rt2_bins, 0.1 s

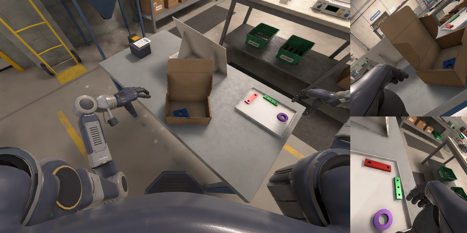R 463 -623 915, 0 0 -100, 99 15 0, 65, tips 15 7 125, 21 86 126, 4 87 125, -13 87 122, -27 86 110. L 464 168 933, 26 -27 -93, -64 67 -37, 96, tips 15 12 123, 21 -104 125, 4 -106 125, -12 -106 121, -28 -105 102. Base. Head 0 60. Camera 99 -2 1454, 49 0 -87, 0 -100 0

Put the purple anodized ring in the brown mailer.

0 127 131 113 128 128 128 99 128 128 128 128 128 128 128 128 128 128 128 128 128 128 128 128 128 128 128 128 128 0 128 128 128 128 128 128 128 128 128 128 128 128 128 128 128 128 128 128 128 128
